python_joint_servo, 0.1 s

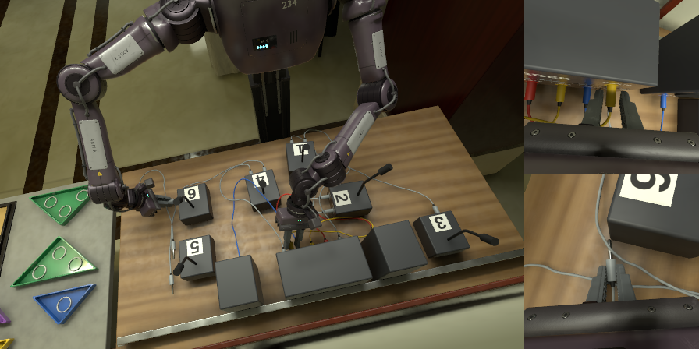R joints 72 70 -123 67 -51 40 -21, 320 -471 16, -18 47 -87, 94 35 0, 13. L joints 39 10 -55 77 -36 -53 98, 590 -73 112, 50 -27 -82, 0 -95 31, 23. Torso joints 827. Base. Camera 802 -125 976, -47 1 -88, 19 98 -9
right.servo_j([1.249, 1.228, -2.146, 1.174, -0.887, 0.694, -0.369])
right.gripper.move(0.013)
left.servo_j([0.685, 0.174, -0.962, 1.336, -0.628, -0.930, 1.713])
left.gripper.move(0.023)
torso.move(0.827)
base.move(0.000, 0.000, 0.000)

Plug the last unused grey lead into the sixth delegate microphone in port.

right.servo_j([1.246, 1.227, -2.145, 1.174, -0.882, 0.693, -0.368])
right.gripper.move(0.000)
left.servo_j([0.660, 0.172, -0.869, 1.409, -0.793, -0.993, 1.748])
